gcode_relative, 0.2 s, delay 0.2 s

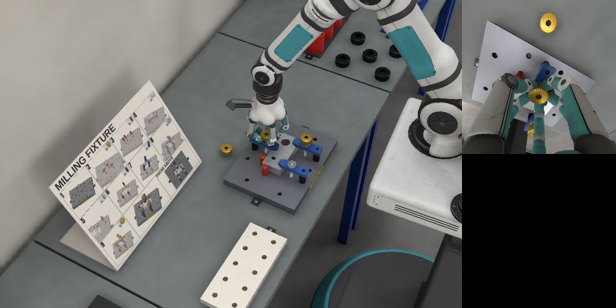R 511 11 101, 0 0 -100, -50 -87 0, 27, tips 0 -22 145, 20 -6 146, 13 17 145, -13 18 145, -21 -6 146. Base. Camera 17 1176 1497, 30 -58 -76, -90 -44 -2

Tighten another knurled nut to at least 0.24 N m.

G91 G1 X-0.5 Y-0.3 Z-0.1 A0.0 B0.0 C-8.1 S29.7
M100 (thumb) 0.0 -1.3 -0.3
M100 (ring) 0.3 1.0 -0.3
